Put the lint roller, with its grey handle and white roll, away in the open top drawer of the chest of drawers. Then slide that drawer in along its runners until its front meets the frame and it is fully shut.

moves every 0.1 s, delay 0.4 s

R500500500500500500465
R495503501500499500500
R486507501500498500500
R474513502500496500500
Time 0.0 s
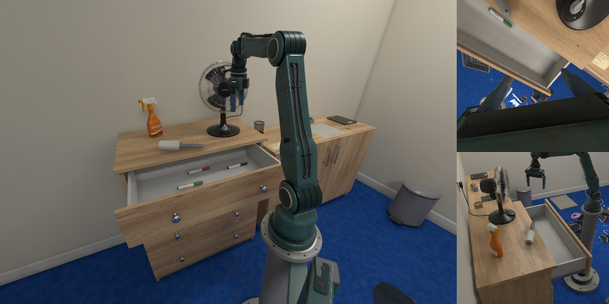C529 R512557454500600500535500594110

R462518503500495500500
R454523504500494500500
R449525504500493500500
R448526504500492500500
R447526504500492500500
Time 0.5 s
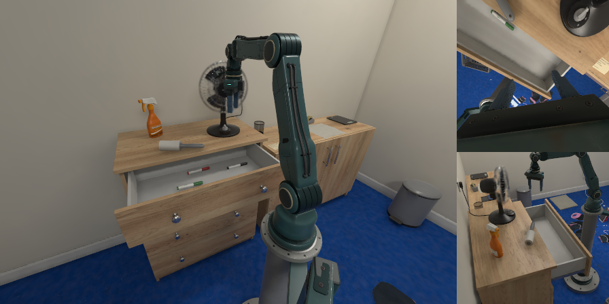C529 R503562454500600500530500595075

R447526504500492501500
R448526504500493501500
R448527504500493501500
R449527504500493500500
R451528504500492500500
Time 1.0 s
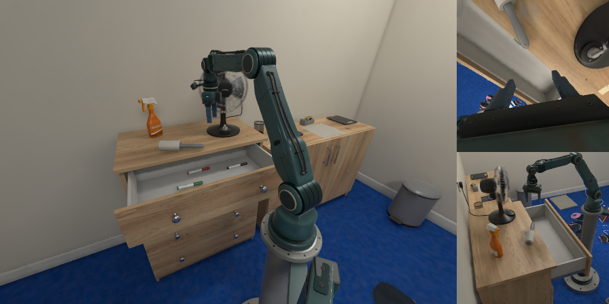C529 R478574456501600500518500598075

R454528504501493500500
R463524503501494501500
R473518502500496501500
R486511502
R494505501500499500500
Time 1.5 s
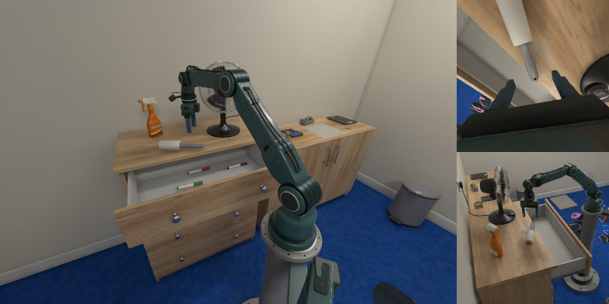C529 R453587459501600500506500600075

hold
hold
hold
R501506498
R502514495
